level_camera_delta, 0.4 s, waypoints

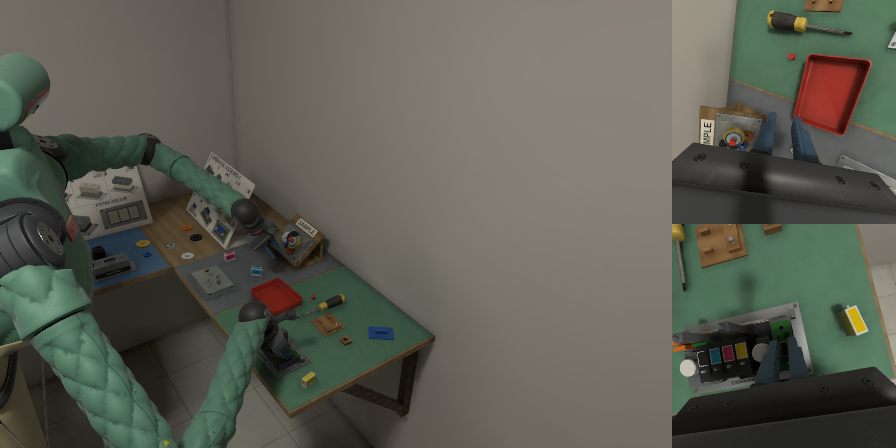R -108 1124 1184, 38 89 27, 59 -1 -81, 13. L -173 1001 1555, 45 87 19, -69 48 -54, 22. Base. Camera 1177, 2 49 87, 100 -4 0

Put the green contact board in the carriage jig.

R500505500500500500487 L500500500500500500500 B500500500
